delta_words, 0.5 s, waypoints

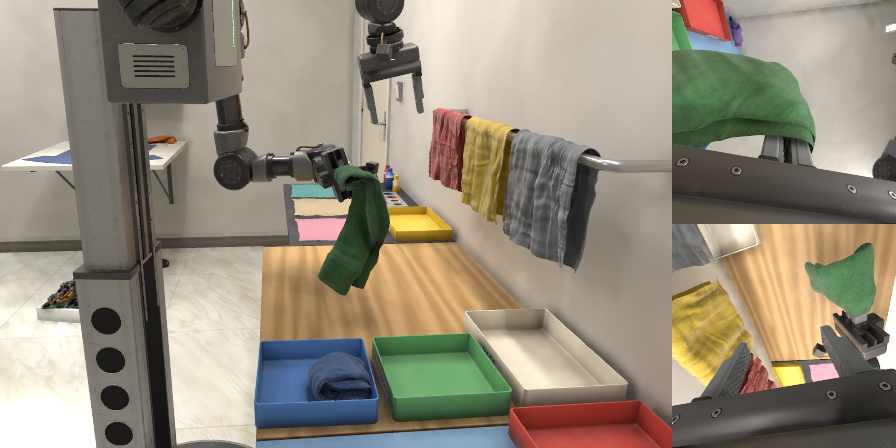R 121 94 1130, 21 96 19, -97 23 -6, 81. L 28 231 1124, 18 -7 -98, -34 -94 1, 4. Base. Camera 537, 0 28 96, 100 -1 0

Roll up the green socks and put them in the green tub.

R left 10 down 8 near 28 cw 2 tipleft 10 open 9 L left 1 up 2 away 4 tipaway 3 tipright 22 close 1 B500500500
